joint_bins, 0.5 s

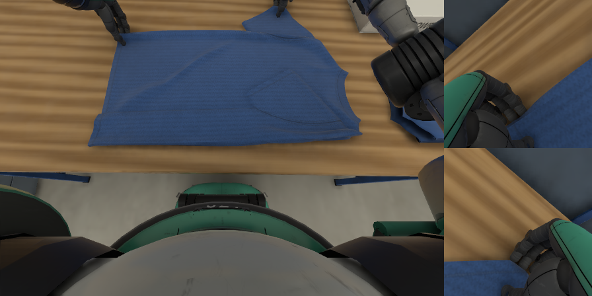R joints 86 21 -55 51 -135 64 -156, 770 -191 16, 0 1 -100, 100 0 0, 28, tips 14 23 125, 21 68 125, 4 66 126, -12 66 122, -28 69 109. L joints -50 123 50 94 76 -41 46, 641 306 15, 0 0 -100, -100 0 0, 26, tips 14 -24 124, 21 -65 125, 4 -66 125, -12 -66 122, -27 -67 109. Torso joints 146. Base. Head 0 58. Camera 168 0 353, 30 0 -96, 0 -100 0

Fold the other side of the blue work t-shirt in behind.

126 131 128 135 127 130 131 27 127 133 128 128 123 128 128 122 127 128 122 128 128 120 128 129 126 127 131 126 128 129 29 128 124 128 128 134 128 128 134 128 128 135 128 128 134 128 128 128 128 128 128 128
